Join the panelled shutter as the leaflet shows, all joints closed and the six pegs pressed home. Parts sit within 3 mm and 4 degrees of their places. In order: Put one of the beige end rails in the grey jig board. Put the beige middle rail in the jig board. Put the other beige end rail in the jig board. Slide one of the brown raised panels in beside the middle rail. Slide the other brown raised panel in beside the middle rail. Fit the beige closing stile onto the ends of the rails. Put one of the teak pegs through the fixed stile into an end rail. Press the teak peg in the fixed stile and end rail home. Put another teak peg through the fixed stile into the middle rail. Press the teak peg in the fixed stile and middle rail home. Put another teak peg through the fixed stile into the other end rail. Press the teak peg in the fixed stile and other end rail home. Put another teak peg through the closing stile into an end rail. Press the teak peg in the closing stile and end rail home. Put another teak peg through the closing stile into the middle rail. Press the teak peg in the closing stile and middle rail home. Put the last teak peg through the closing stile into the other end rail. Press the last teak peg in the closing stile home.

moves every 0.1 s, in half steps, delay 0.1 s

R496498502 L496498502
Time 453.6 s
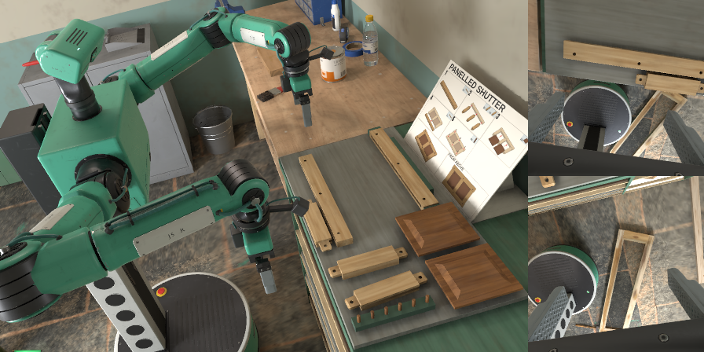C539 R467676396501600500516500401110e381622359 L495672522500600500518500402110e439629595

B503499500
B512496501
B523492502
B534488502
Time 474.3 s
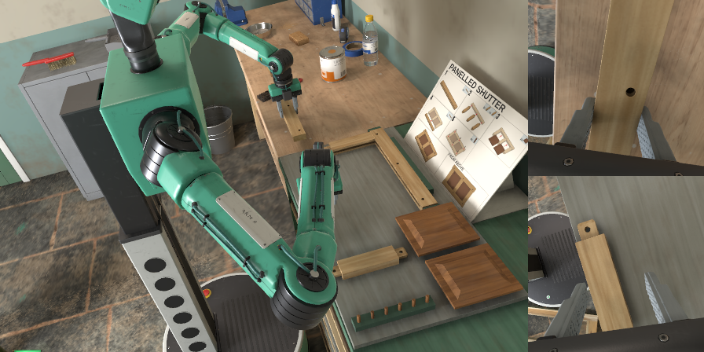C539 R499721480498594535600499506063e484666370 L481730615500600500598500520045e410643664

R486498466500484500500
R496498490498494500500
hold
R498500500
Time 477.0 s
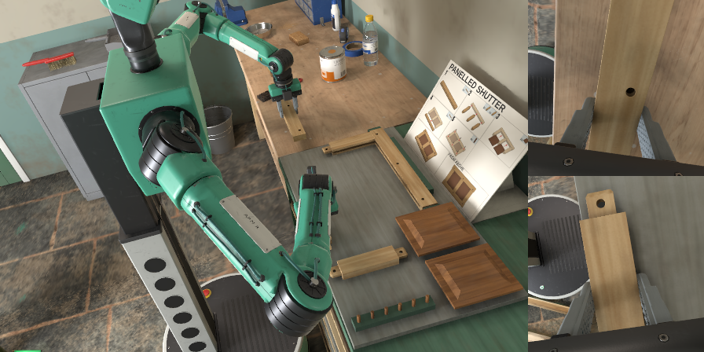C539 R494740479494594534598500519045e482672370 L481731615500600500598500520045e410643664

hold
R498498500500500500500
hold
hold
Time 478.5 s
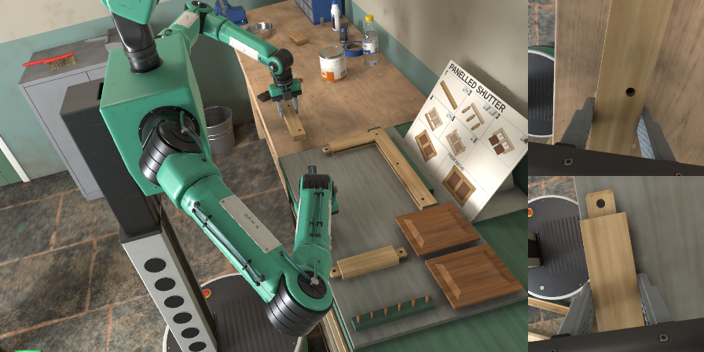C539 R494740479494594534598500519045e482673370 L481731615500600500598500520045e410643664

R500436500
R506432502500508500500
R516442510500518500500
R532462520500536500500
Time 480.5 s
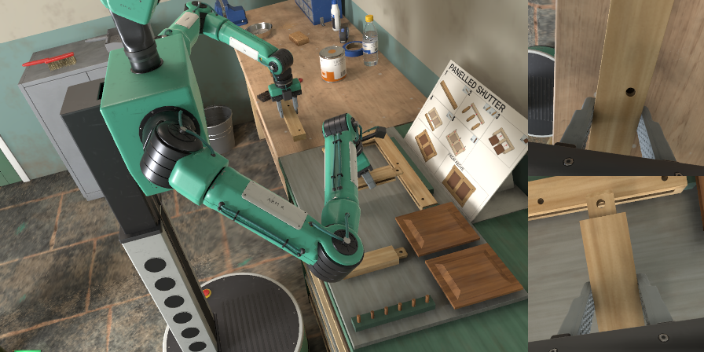C539 R536724501534594507520500402045e501686406 L481730615500600500598500520045e410643664

hold
R492500526
R487504556e515510556
R483510578500502500500e517514576
R481512582e513516582
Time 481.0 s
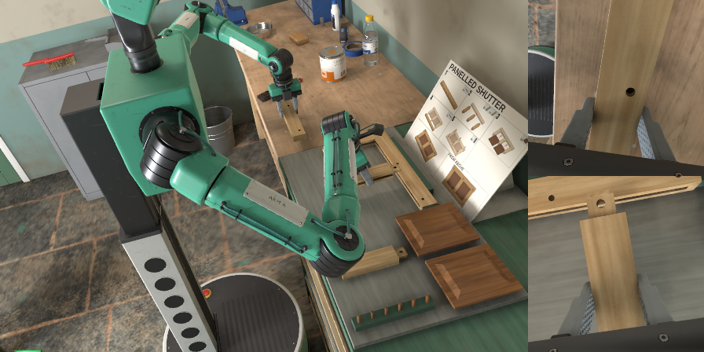C539 R535725507533594507520500402045e502688412 L481730615500600500598500520045e410643664

R483522568e507518566
R489530544502500498500e498518542
R494540518e490518518
R500546502e488516506
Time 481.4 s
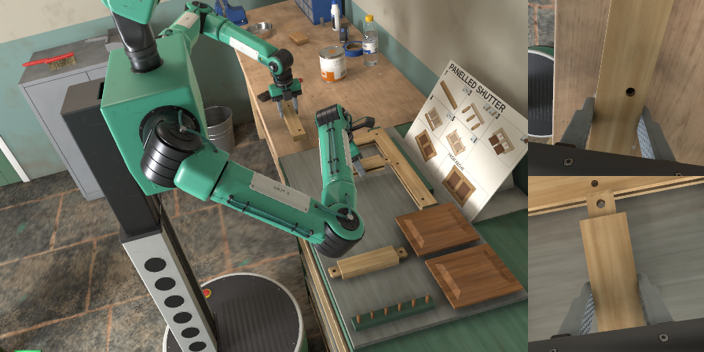C539 R532730522534594506519500402045e504691426 L481731615499600500598500520045e410643664

R504540498
R508528500
R516514504
R522504504
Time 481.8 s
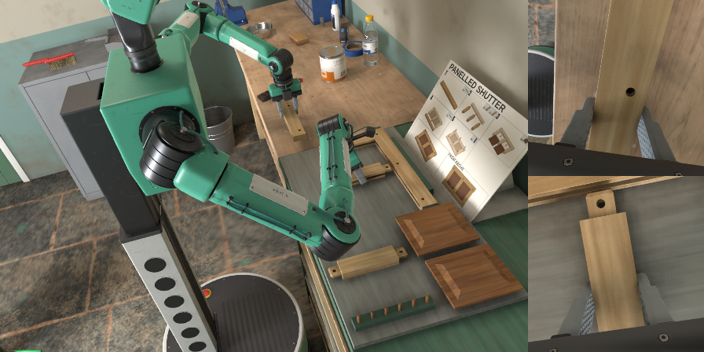C539 R534739523534594507519500402045e502694427 L481731615500600500598500520045e410643664

R526498504
R528498502
R530498502
R526498504
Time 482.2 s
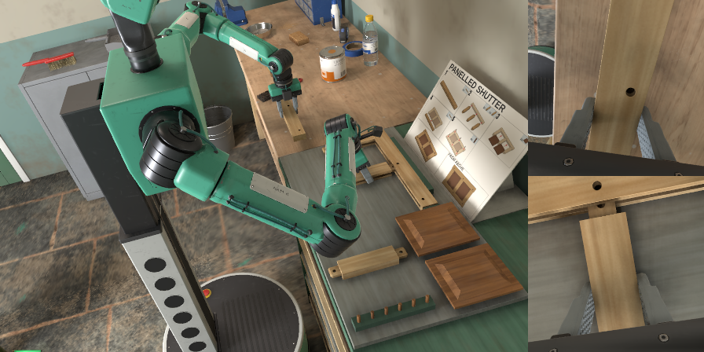C539 R539740524534594507518500402045e503693429 L481731615500600500598500520045e410643664

R514498502
hold
R506498498
hold
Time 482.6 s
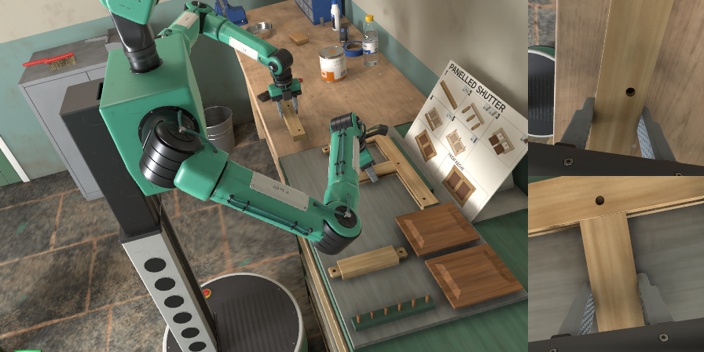C539 R542740524534594507519500402045e503693430 L481730615500600500598500520045e410643664

R506498498500500500510
R506498498500500500506
R500494500
R496466498
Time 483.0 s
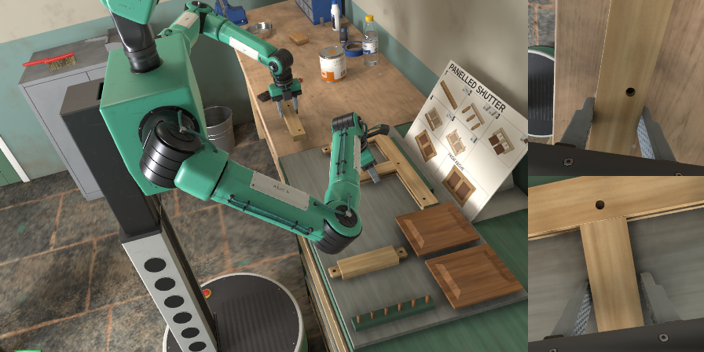C539 R544740524533594507519500402051e504693430 L481731615499600500598500520045e410643664

R496436494502500500512e518474498
R494432482
R490442466
R481464440
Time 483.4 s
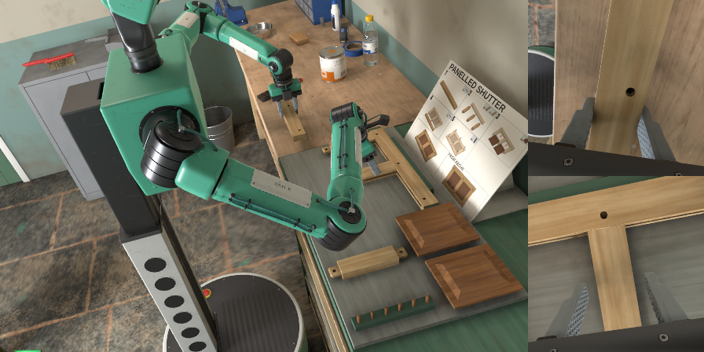C539 R543731524533594508519501402063e506688428 L481731615500600500598500520045e410643664

R477482418
R473492402
R471494398e473488404
R469494396e469480400
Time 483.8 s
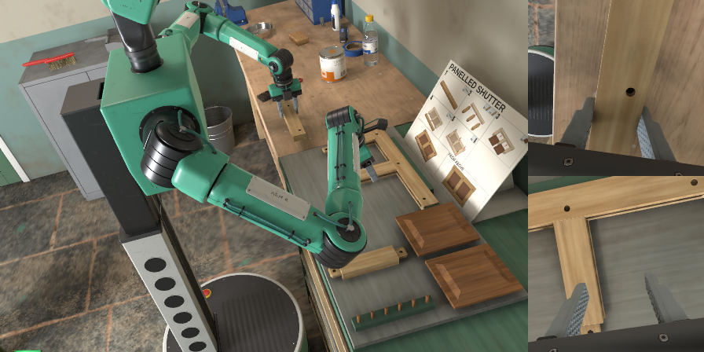C539 R538724507533594508519501402063e503687413 L481731615500600500598500520045e410643664

R469496396
R469494396
R469494394
R471494394
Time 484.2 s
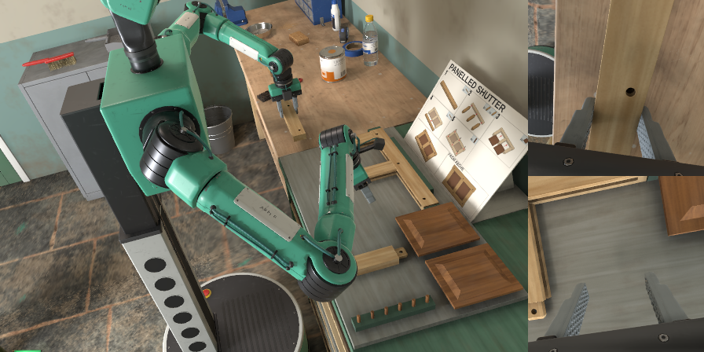C539 R532723485534594508519501402063e494683390 L481731615500600500598500520045e410643664

R471496396
R471494398
R469494396e431434413
R469494396
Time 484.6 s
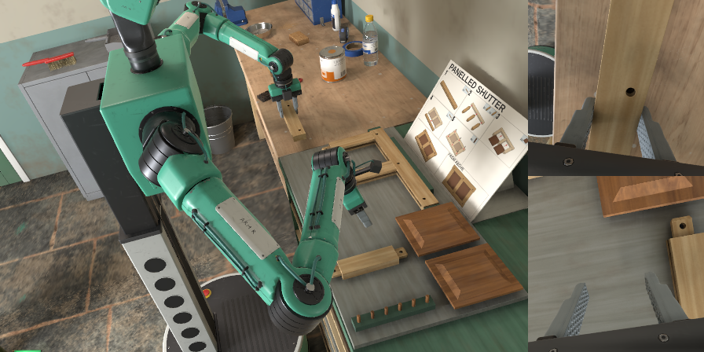C539 R525722463533594508519501402063e480674369 L481731615500600500598500520045e410643664

R471494400
R475496416
R481496438
R490498466
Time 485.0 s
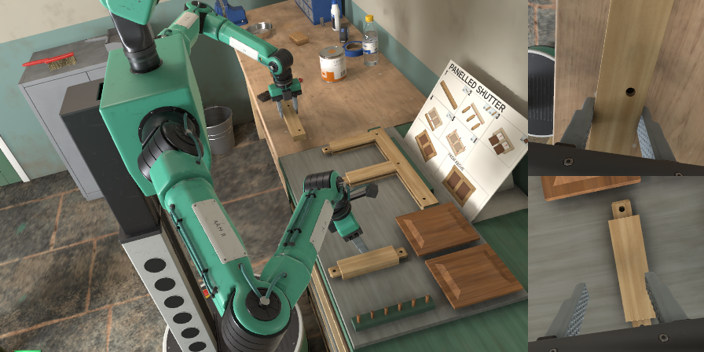C539 R519721442534594508519501402063e463657353 L481730615500600500598500520045e410643664

hold
hold
hold
R504520500
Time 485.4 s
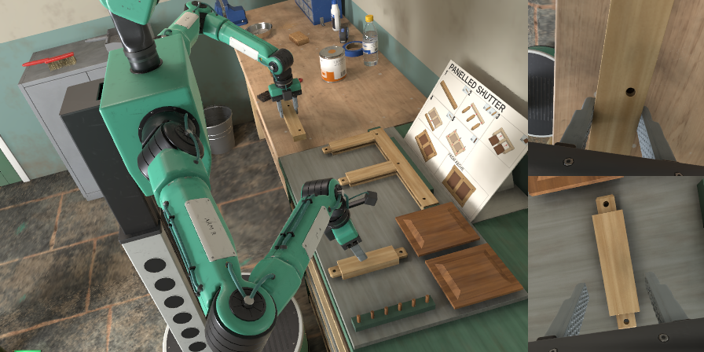C539 R518721438533594508519501402063e460653351 L481731615499600500598500520045e410643664

R510542502498498498500
R514548502
R516544502
R514540502
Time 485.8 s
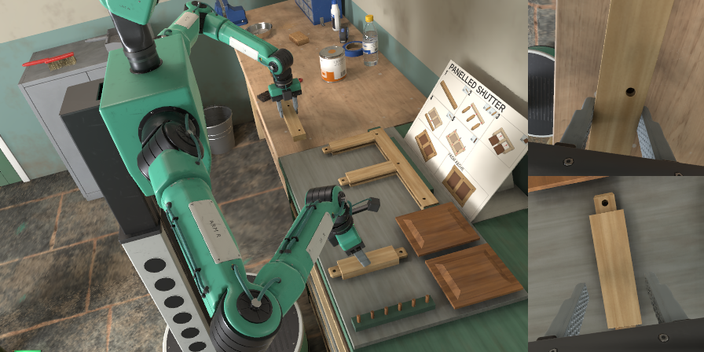C539 R520728438534594507520500402063e462658353 L481730615500600500598500520045e410643664

R510538504
R510536502
R508530502
R504516500
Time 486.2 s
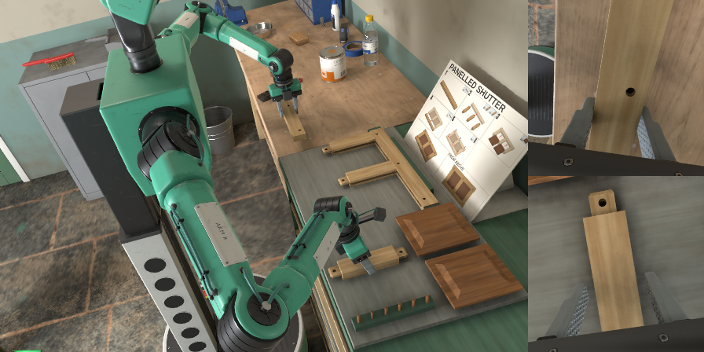C539 R524737439534594507520500402063e463663355 L481730615500600500598500520045e410643664

hold
hold
R498498500500500500460
R498498500500500500460
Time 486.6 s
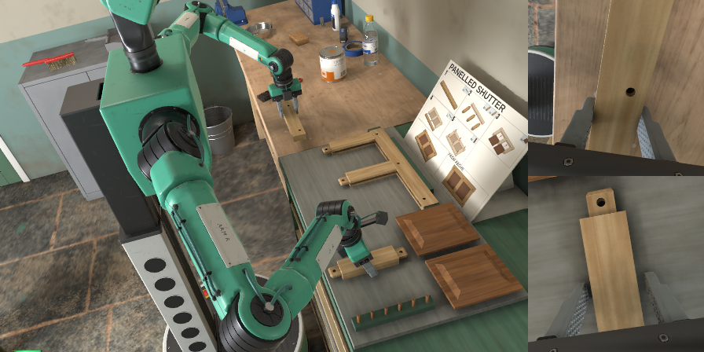C539 R524739439534594507520500402063e464664355 L481730615500600500598500520045e410643664

R498498500500500500460
R498498500500500500490
R498498498500500500490
R498498498500500500490
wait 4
R498470500
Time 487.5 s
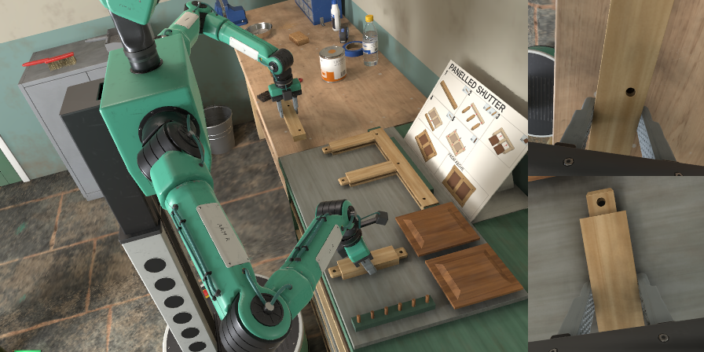C539 R524739439534594507520500402045e464664356 L481730615500600500598500520045e410643664

R500442500
R506432506
R512440516e520488506
R530456532
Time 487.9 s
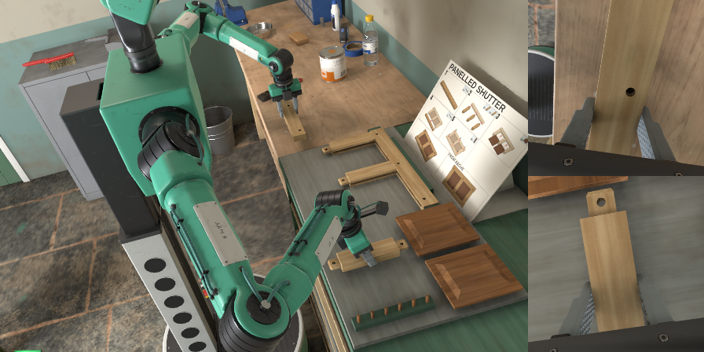C539 R525730439534594507520500402045e464661355 L481730615500600500598500520045e410643664

R549476547
R559492559
R563496563
R553496553
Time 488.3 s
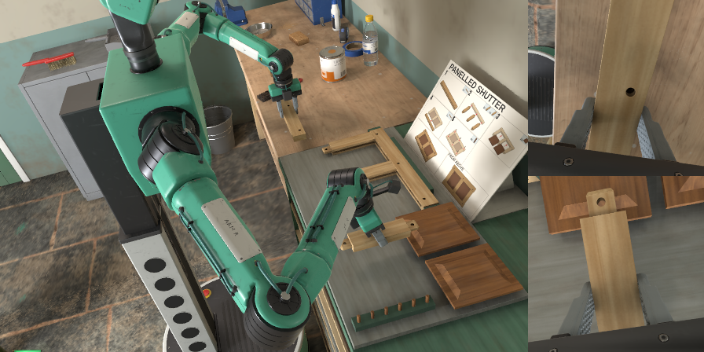C539 R535724449533594507520500402045e475667362 L481731615499600500598500520045e410643664

R536496540
R518496520
R504498504
hold
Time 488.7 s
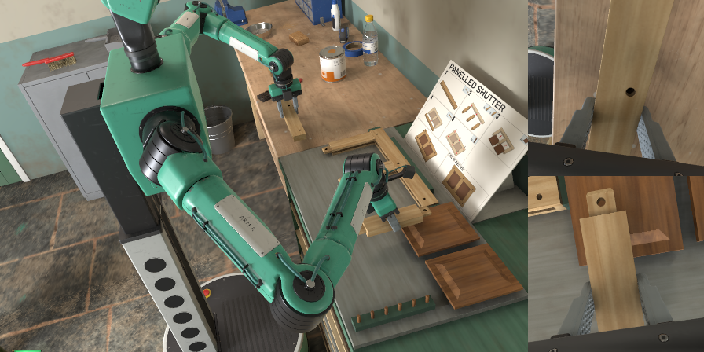C539 R544724458533594507520500402045e483672371 L481731615500600500598500520045e410643664

hold
R492502528
R487506558
R485508578500502500500e541532558
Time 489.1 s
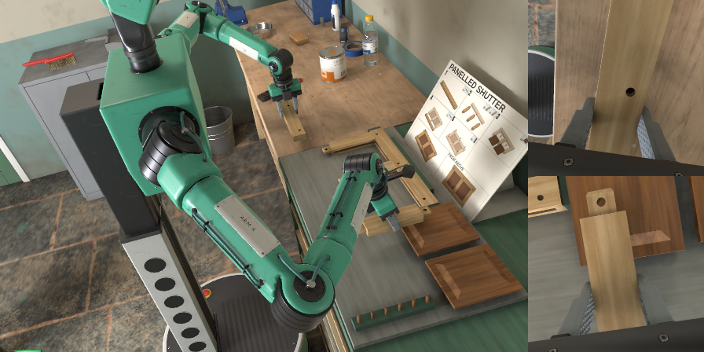C539 R544724460534594507520500402045e484673373 L481730615500600500598500520045e410643664

R485512584e541532566
R487522568
R491532544502500500500
R492542522
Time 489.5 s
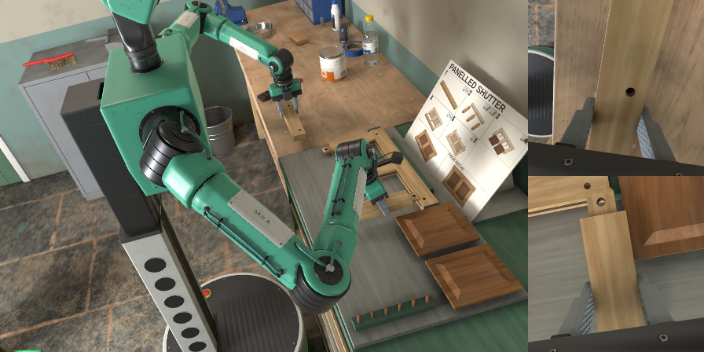C539 R541728477534594506519500402045e492681386 L481731615500600500598500520045e410643664

R498546506
R504538498
R508530500
R516516502
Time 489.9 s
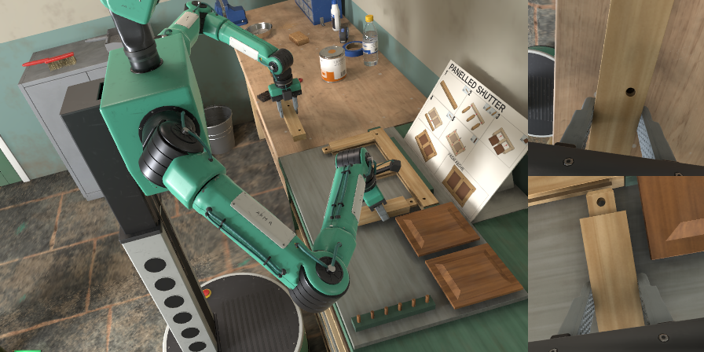C539 R541736480533594507519501402045e491685389 L481730615500600500598500520045e410643664

R524504504
R528500504
R530500504
R528500504
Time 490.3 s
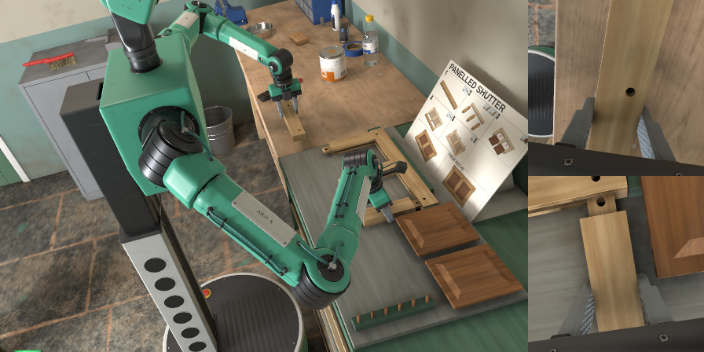C539 R546739481533594507519501402045e492686391 L481731615500600500598500520045e410643664

R524500504
R514500502
R508500500
hold
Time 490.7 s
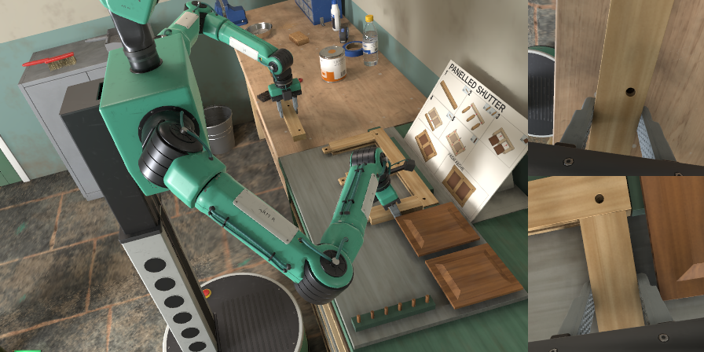C539 R550739482533594507519500402045e494686394 L481730615500600500598500520045e410643664

hold
R506500500502502498510
R506500500502502498506
R502496498500500500500
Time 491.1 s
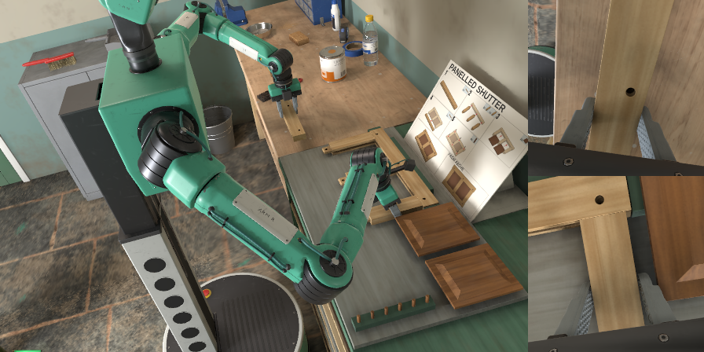C539 R551739482534594507519500402055e494686394 L481731615500600500598500520045e410643664

R498466496e512482498
R496436496500500500540e516472494
R500426490500500502540e516470492
R504432480500500508539
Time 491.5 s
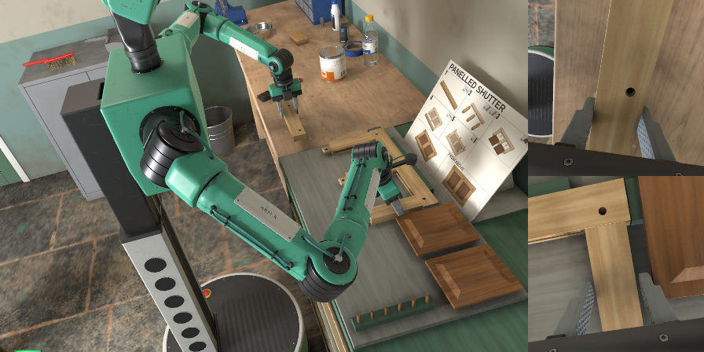C539 R552733482534594507519500402055e496683393 L481731615500600500598500520045e410643664

R512446458498500516500
R519462434494500524500
R525474414494500530500
R529478408494500532500
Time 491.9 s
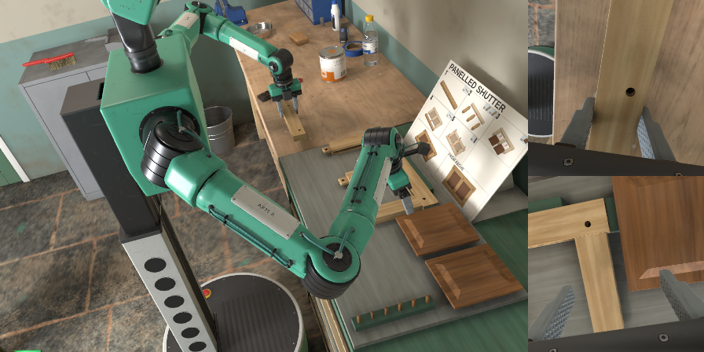C539 R554721474523597505519500402094e497676389 L481731615500600500598500520045e410643664

R523480420494498528500
R517484440494500522500
R508492468496500512500
R500496490
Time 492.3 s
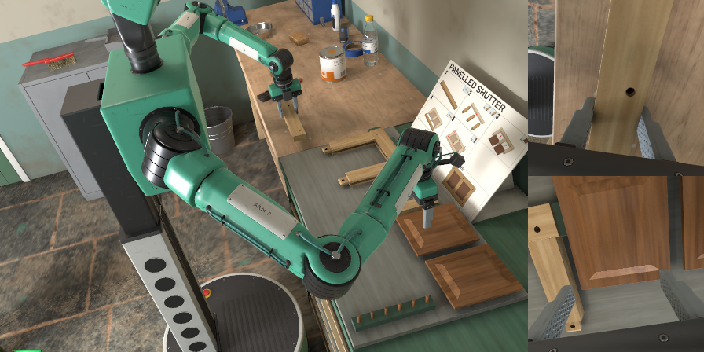C539 R560717457502600501519501402094e498670386 L481730615500600500598500520045e410643664

R498496498500500500500
hold
R502502500
R524520504
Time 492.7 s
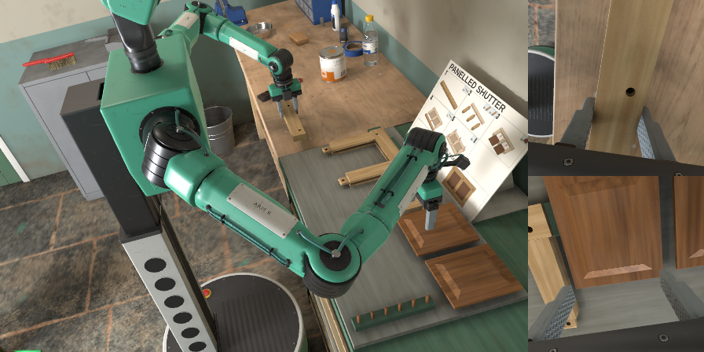C539 R560717455500600501519501402094e498670385 L481730615500600500598500520045e410643664

R548538509500502500500
R562550511498504500500e529510552
R562552511
R544546507
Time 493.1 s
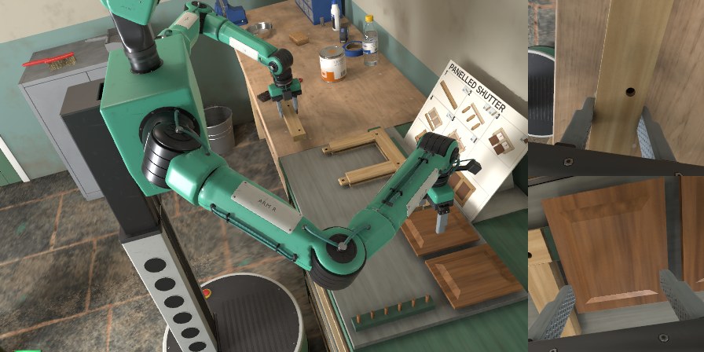C539 R569724457500600500518501402094e502672393 L481730615500600500598500520045e410643664

R520538502
R498526498
R484516494
R466510488500498500500
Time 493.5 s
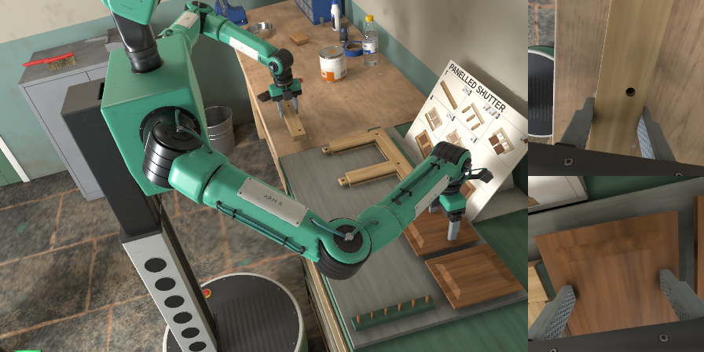C539 R576732458500600500517500402094e504674398 L481731615500600500598500520045e409643664

R448512485
R440512483500498502500
R438516483
R436520483
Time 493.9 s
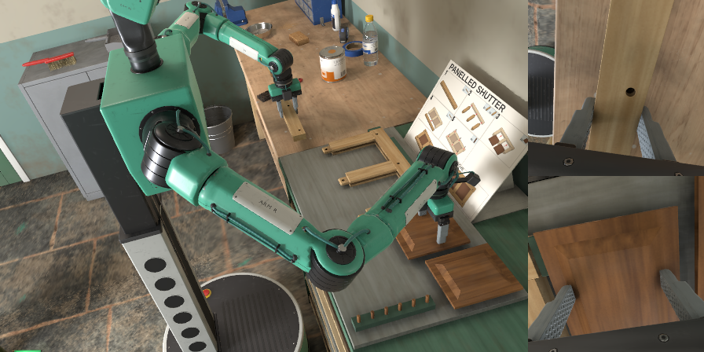C539 R567733457501600501519500402094e499675391 L481731615500600500598500520045e410643664

R434522485
R434526483e474502468
R438526483
R434524483
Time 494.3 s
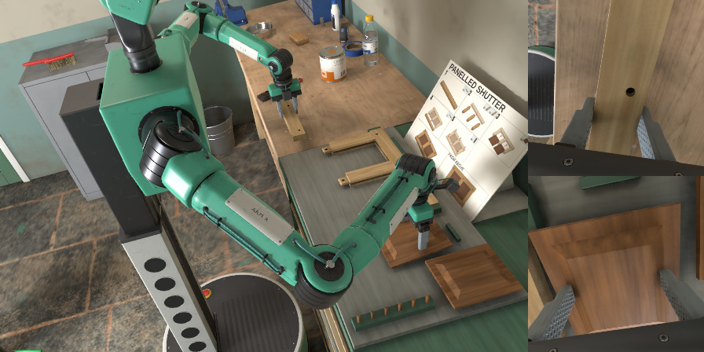C539 R555733454502600501519501402095e493675383 L481731615500600500598500520045e410643664

R432520485
R424514483
R414510481
R408510479500500502500
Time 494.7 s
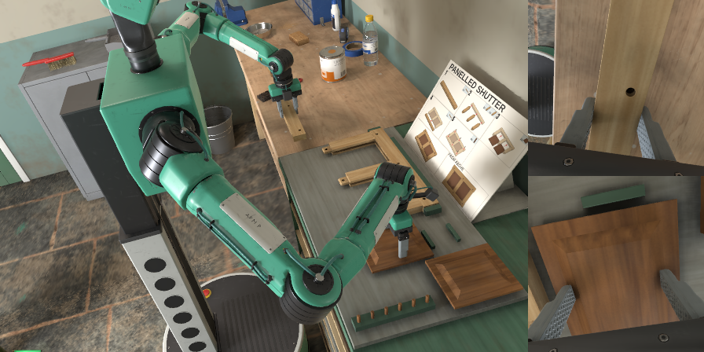C539 R541736451501600501519500402094e486675375 L481731615499600500598500520045e410643664

R408510479
R410510479
R410510479
R410510481
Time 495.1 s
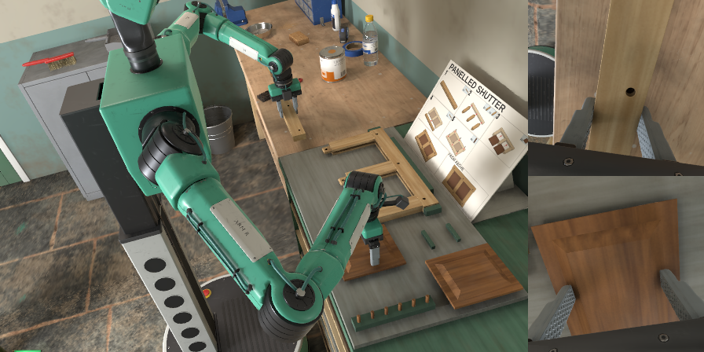C539 R523736448501600501519500402094e477672366 L481731615500600500598500520045e410643664

R412510481
R418510483e472480476
R432510485
R460510490
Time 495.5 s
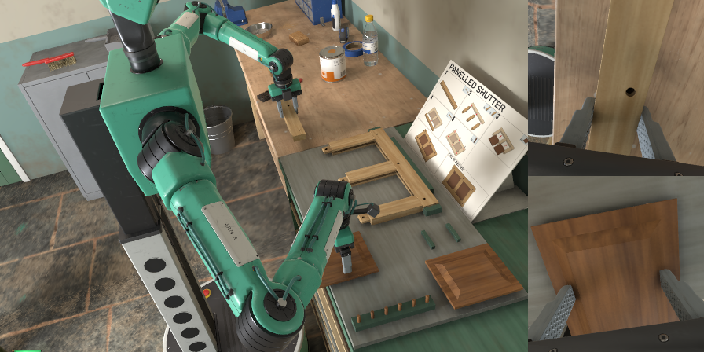C539 R505736445501600501519500402094e469668359 L481731615500600500598500520045e410643664

R482510494
hold
hold
R486510528
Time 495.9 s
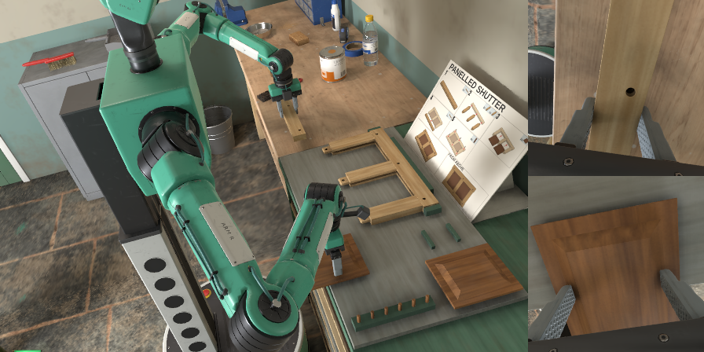C539 R501736444501600501519500402094e467666358 L481731615500600500598500520045e410643664

R479510560
R477510584
R479510592
R479510594
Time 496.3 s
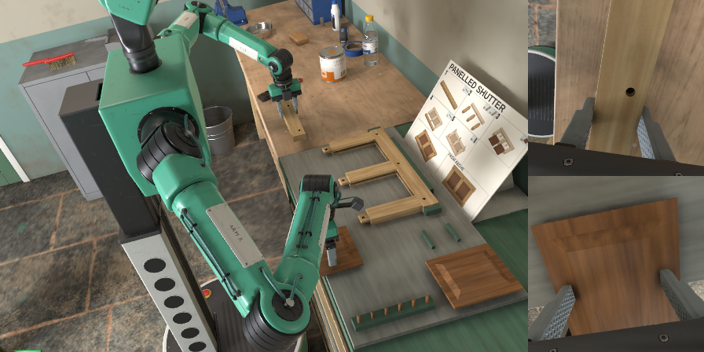C539 R498736454501600500519500402095e473675365 L481730614500600500598500520045e410643664

R477510594
R477510592e543554583
R477510592
R477510592
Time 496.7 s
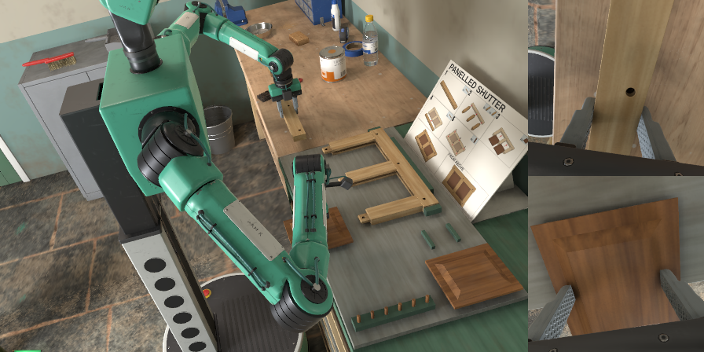C539 R495736474501600499519499402095e483688382 L481730615500600500598500520045e410643664

R477510594
R477510592
R477510592
R477510592e521526594
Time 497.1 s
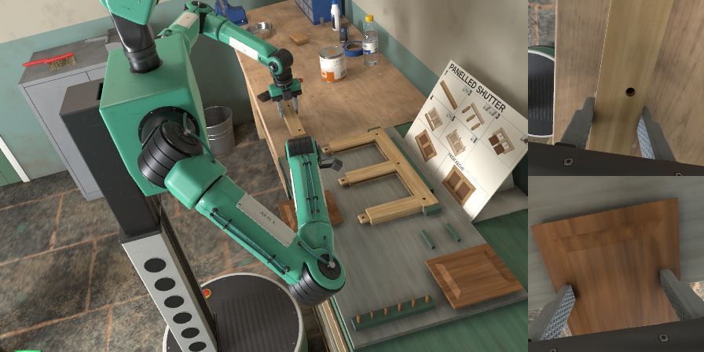C539 R491736494500600499519499402095e490697403 L481730615500600500598500520045e410643664

R477510592e535502592
R477510592e531498592
R479508592e527492592
R479508590e525486590
